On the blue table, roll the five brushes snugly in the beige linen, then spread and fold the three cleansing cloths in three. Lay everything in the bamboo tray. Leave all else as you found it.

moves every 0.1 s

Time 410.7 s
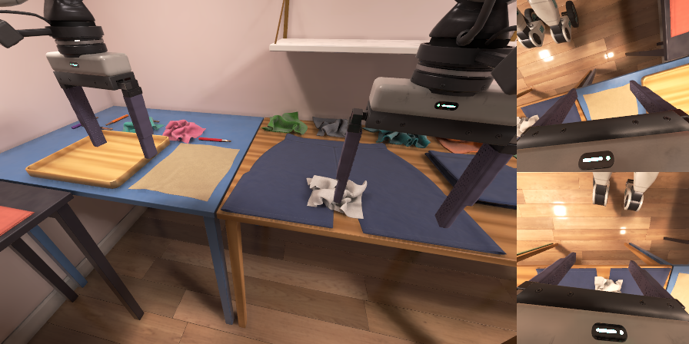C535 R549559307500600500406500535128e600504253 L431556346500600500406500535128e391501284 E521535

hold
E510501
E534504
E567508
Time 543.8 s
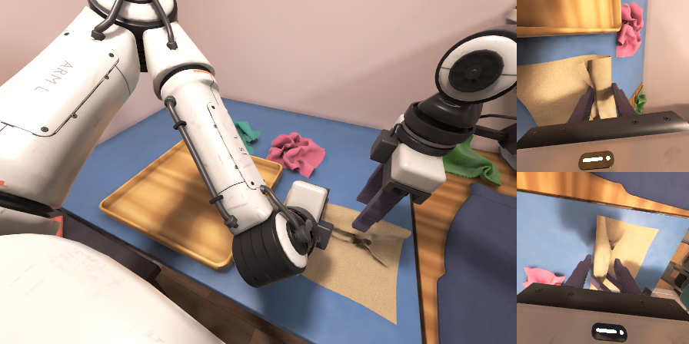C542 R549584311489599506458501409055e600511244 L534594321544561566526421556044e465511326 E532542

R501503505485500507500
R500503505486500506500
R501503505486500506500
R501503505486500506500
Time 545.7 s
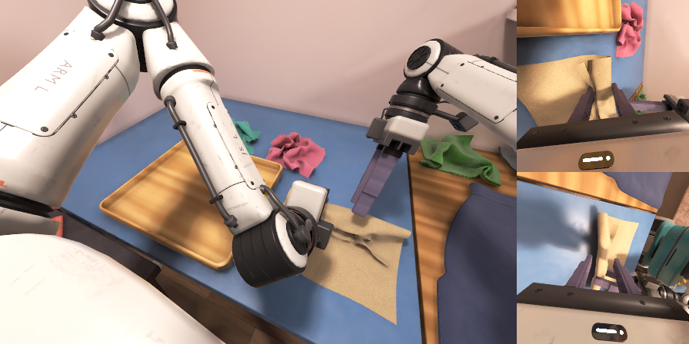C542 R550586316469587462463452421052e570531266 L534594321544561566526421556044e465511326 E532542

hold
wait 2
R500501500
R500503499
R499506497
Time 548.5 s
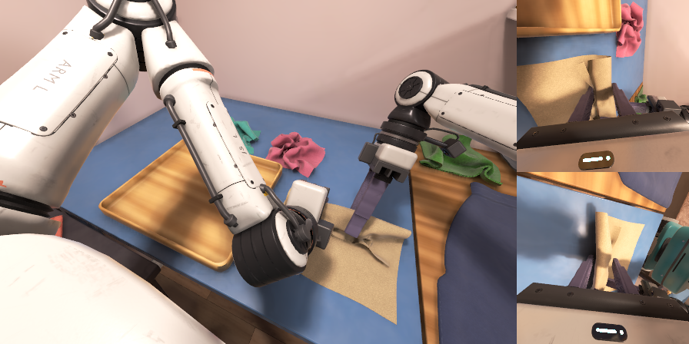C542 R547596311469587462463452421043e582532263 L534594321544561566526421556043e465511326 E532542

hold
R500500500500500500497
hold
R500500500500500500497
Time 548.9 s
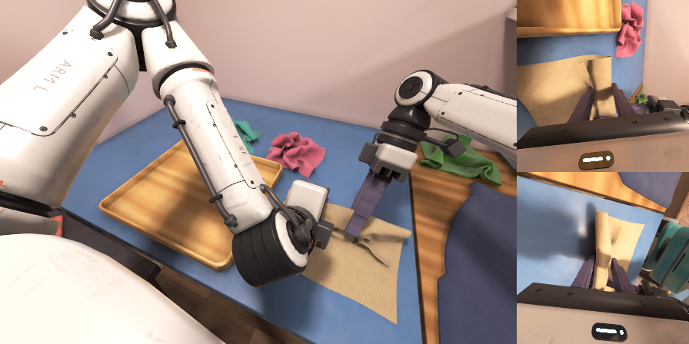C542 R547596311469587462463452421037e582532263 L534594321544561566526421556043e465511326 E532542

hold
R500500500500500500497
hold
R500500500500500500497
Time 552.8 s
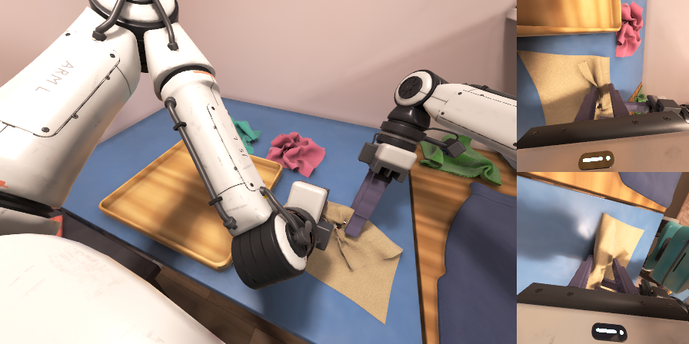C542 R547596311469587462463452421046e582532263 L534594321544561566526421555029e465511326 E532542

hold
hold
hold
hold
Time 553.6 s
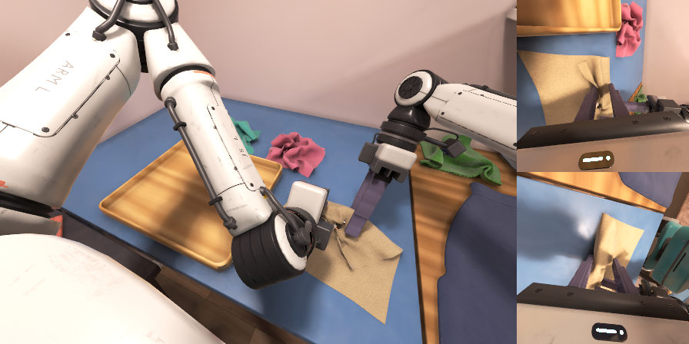C542 R547596311469587462463452421046e582532263 L534594321544561566526421555029e465511326 E532542

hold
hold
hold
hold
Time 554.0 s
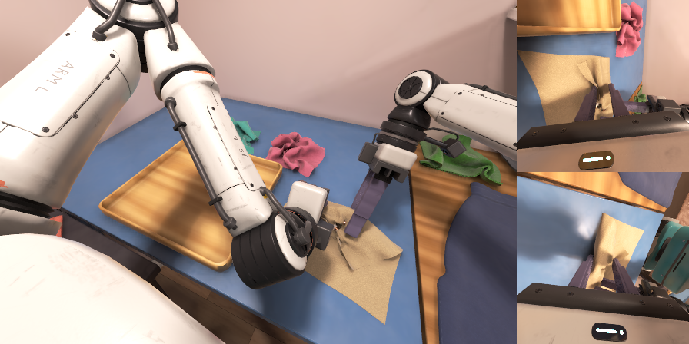C542 R547596311469587462463452421046e582532263 L534594321544561566526421555029e465511326 E532542

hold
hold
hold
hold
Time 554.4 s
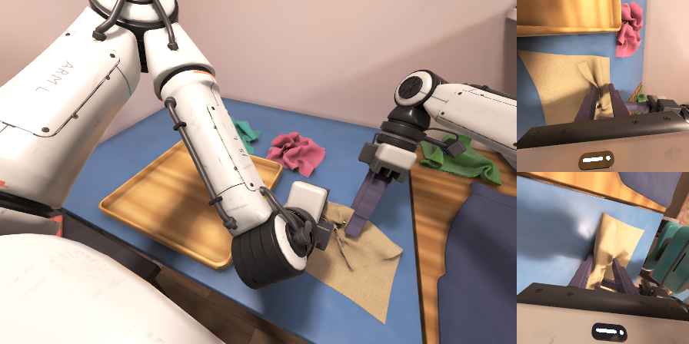C542 R547596311469587462463452421046e582532263 L534594321544561566526421555029e465511326 E532542

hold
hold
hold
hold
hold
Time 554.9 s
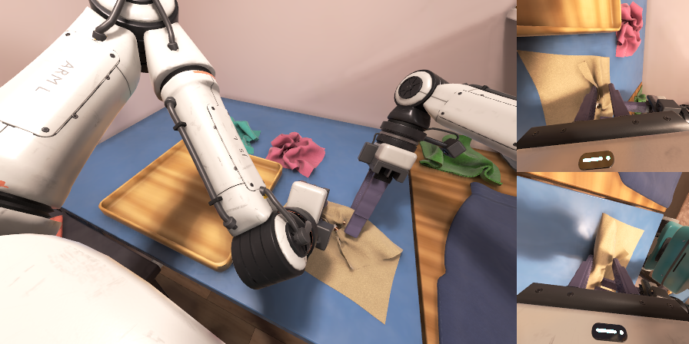C542 R547596311469587462463452421046e582532263 L534594321544561566526421555029e465511326 E532542

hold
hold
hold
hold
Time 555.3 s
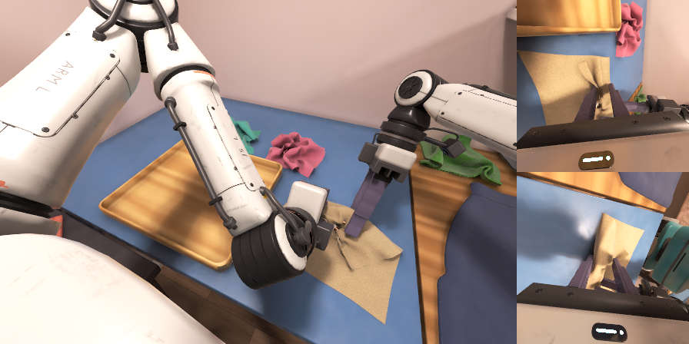C542 R547596311469587462463452421046e582532263 L534594321544561566526421555029e465511326 E532542

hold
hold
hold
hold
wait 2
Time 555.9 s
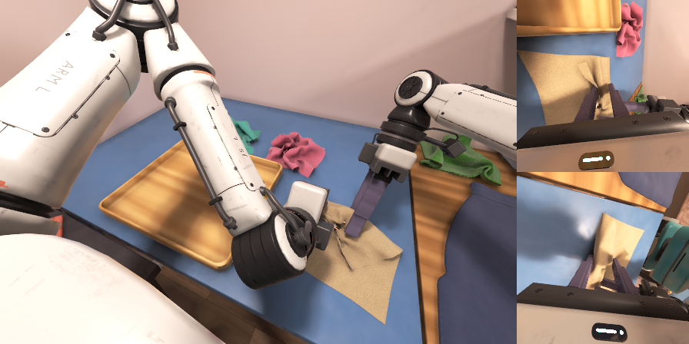C542 R547596311469587462463452421046e582532263 L534594321544561566526421555029e465511326 E532542

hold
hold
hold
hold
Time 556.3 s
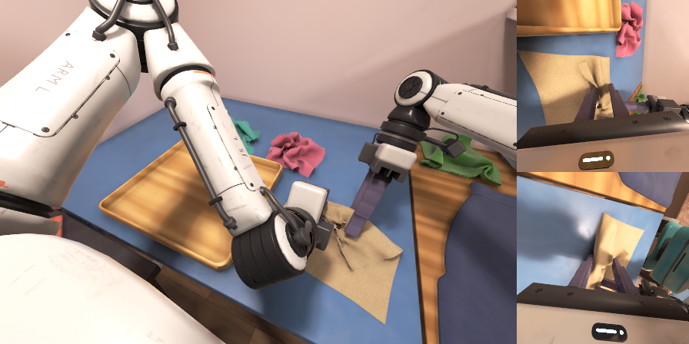C542 R547596311469587462463452421046e582532263 L534594321544561566526421555029e465511326 E532542

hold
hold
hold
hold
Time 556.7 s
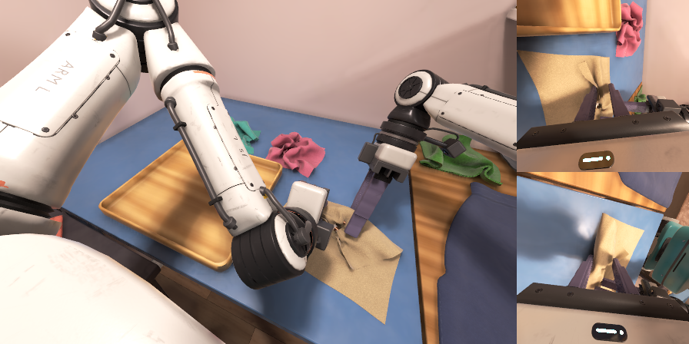C542 R547596311469587462463452421046e582532263 L534594321544561566526421555029e465511326 E532542

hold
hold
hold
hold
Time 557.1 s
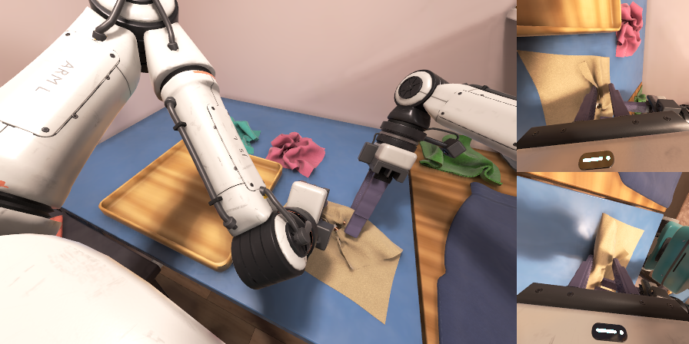C542 R547596311469587462463452421046e582532263 L534594321544561566526421555029e465511326 E532542

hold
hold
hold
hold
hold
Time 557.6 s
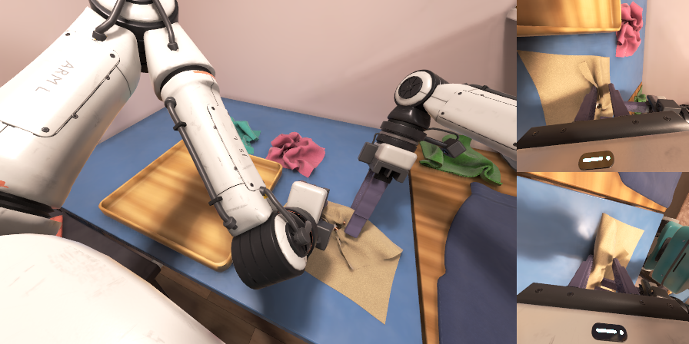C542 R547596311469587462463452421046e582532263 L534594321544561566526421555029e465511326 E532542

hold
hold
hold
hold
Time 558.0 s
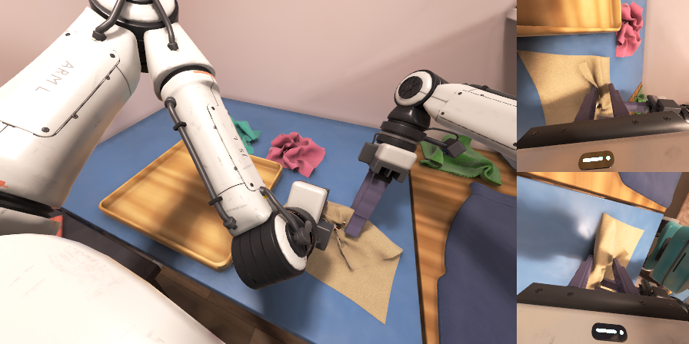C542 R547596311469587462463452421046e582532263 L534594321544561566526421555029e465511326 E532542

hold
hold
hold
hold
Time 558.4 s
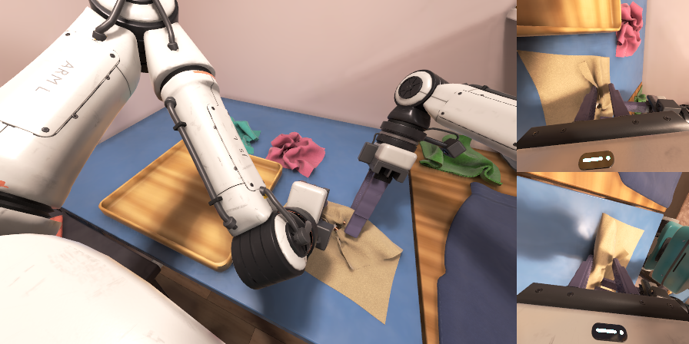C542 R547596311469587462463452421046e582532263 L534594321544561566526421555029e465511326 E532542

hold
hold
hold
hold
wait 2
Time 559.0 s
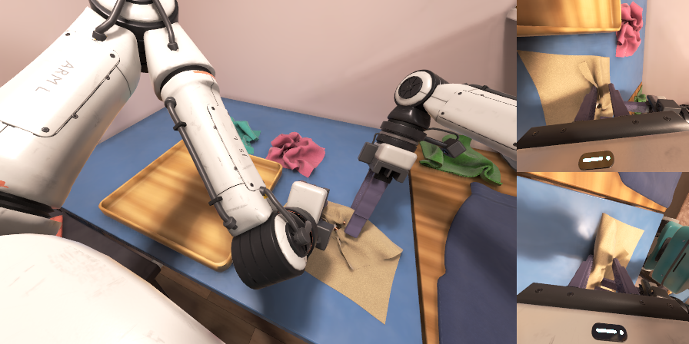C542 R547596311469587462463452421046e582532263 L534594321544561566526421555029e465511326 E532542

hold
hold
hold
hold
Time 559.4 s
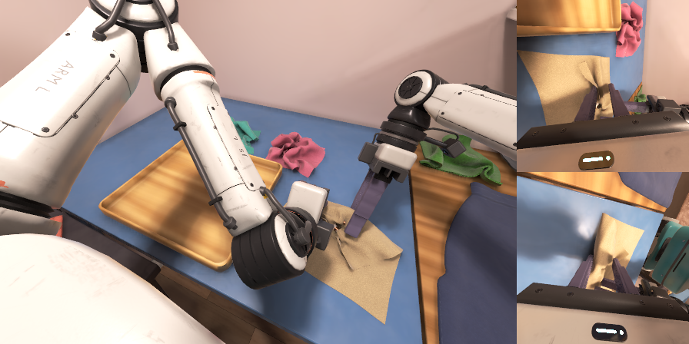C542 R547596311469587462463452421046e582532263 L534594321544561566526421555029e465511326 E532542

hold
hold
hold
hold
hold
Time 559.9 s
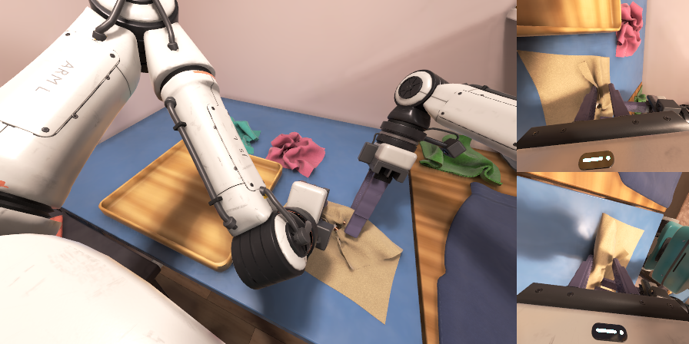C542 R547596311469587462463452421046e582532263 L534594321544561566526421555029e465511326 E532542

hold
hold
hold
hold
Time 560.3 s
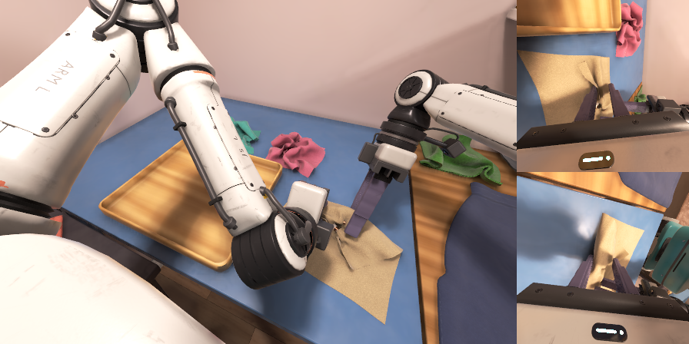C542 R547596311469587462463452421046e582532263 L534594321544561566526421555029e465511326 E532542

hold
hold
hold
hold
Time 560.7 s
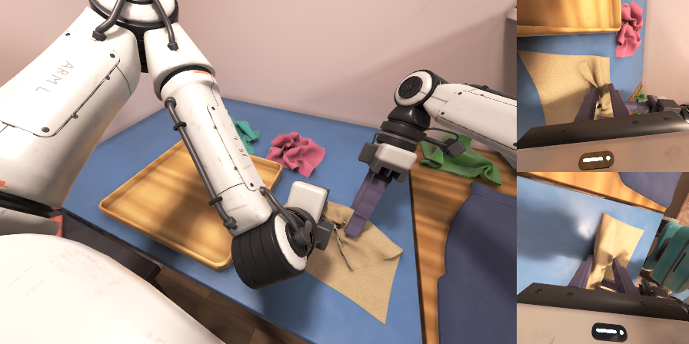C542 R547596311469587462463452421046e582532263 L534594321544561566526421555029e465511326 E532542

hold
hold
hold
R501498501
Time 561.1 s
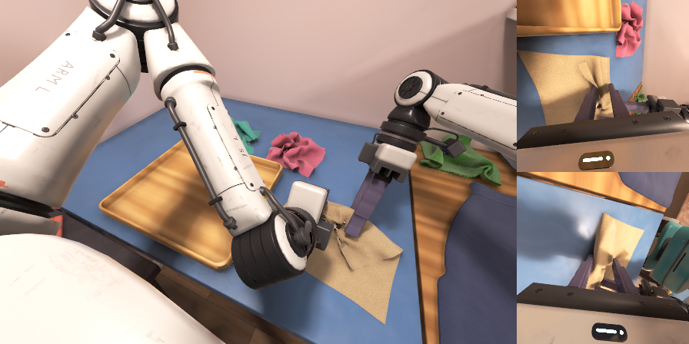C542 R547596311469587462463452421046e582532263 L534594321544561566526421555029e465511326 E532542

R502494502501500499503 L500500500500500500503
R502490504502500499500
R503488505502500499506 L500500500500500500505
R504486506502500499500
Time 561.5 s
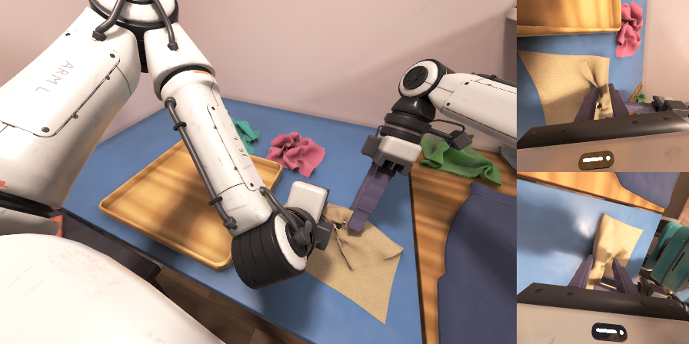C542 R548592312470588464462454420046e581530263 L534594321544561566526421555034e465511326 E532542

R504486506502500499509
R505486505503500499500 L500500500499500501500
R505488503503500499507 L500500500497500501504
R505491501503500498500 L500501501495500502500
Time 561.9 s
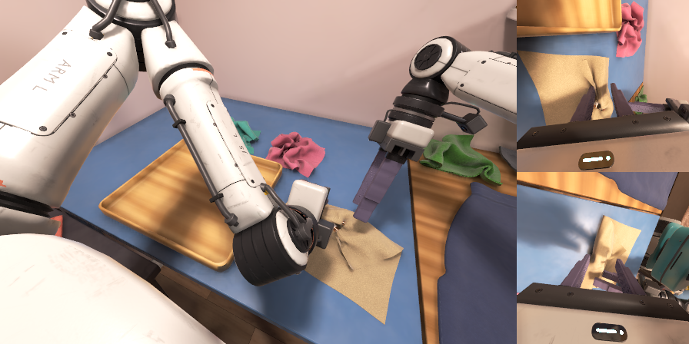C542 R550586314471590467462458418062e581527262 L534594321544562565526422557038e464511326 E532542

R504494500504500498507 L500502501493500503500
R504497498505500498500 L500502501492500504500
R505498497505500498500 L500502501491500505503
R505498497504500498500 L500501502490500505500
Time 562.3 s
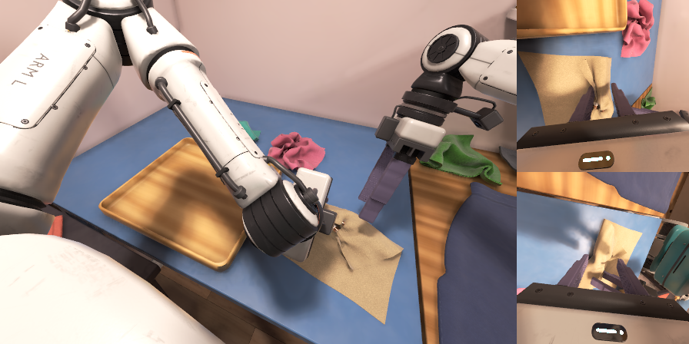C542 R552584314474593474460465415069e587523258 L534595321540572557531431566041e458509326 E532542

R504499497504500498500e511490491 L501502502490500505500
R504499497505500498500 L501502501490500504500
R505498498505500498500 L501502501490500504503
R504498498504500498500 L500503501490500505500
